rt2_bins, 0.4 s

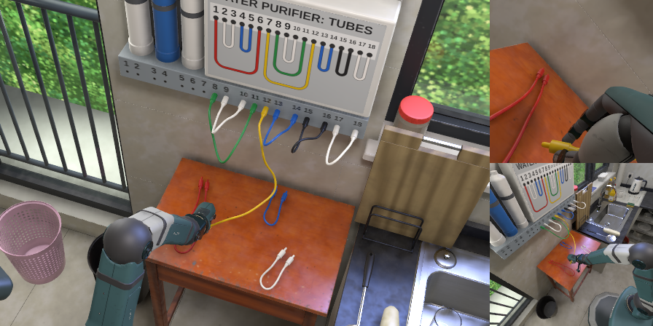R 593 -1 77, 17 -7 -98, 98 7 17, 1, tips 16 35 124, 16 58 125, 7 45 63. Base. Camera -333 -455 1649, 59 22 -78, 40 -91 4

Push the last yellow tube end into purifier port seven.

0 150 194 151 210 49 96 255 128 128 128 128 127 128 128 128 128 128 128 128
